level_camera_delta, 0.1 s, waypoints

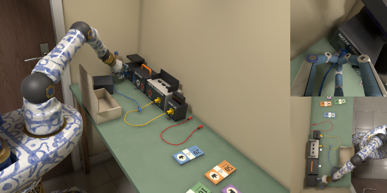R -100 699 1422, 44 73 53, 79 -3 -62, 1, tips 0 -9 133, 4 3 130, -9 6 134. Base. Camera 745, 3 52 85, 100 -6 0

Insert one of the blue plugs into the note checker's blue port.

R512500506500500500503t500515488i487492489m520488482 B500500499
